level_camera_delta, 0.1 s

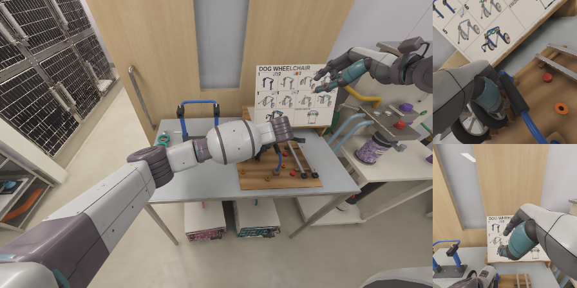R 339 242 502, -55 75 36, 23 -28 93, 17, tips 21 32 153, 23 84 155, 9 54 93. L 232 599 537, -8 100 2, -9 1 -100, 4, tips 21 -42 153, 24 -76 155, 9 -55 80. Head -3 47. Camera 1536, 0 73 68, 100 0 0

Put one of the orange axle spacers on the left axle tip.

R500500500500500500501t500501500i499500500m500500500 L500486500500500500496t503485495i502515495m500500500
